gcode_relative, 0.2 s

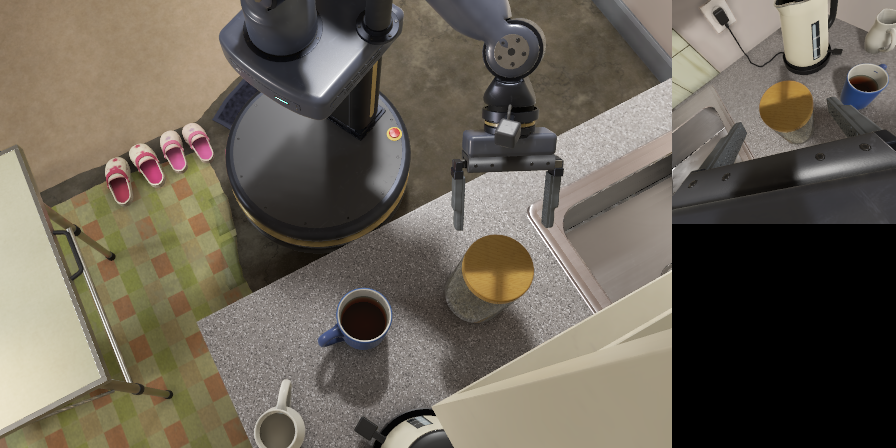R 250 583 234, 59 49 -64, 63 -77 -1, 110. Camera 591 581 992, -25 -22 -94, -61 79 -2

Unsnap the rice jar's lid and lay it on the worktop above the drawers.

G91 G1 X12.1 Y9.5 Z-21.2
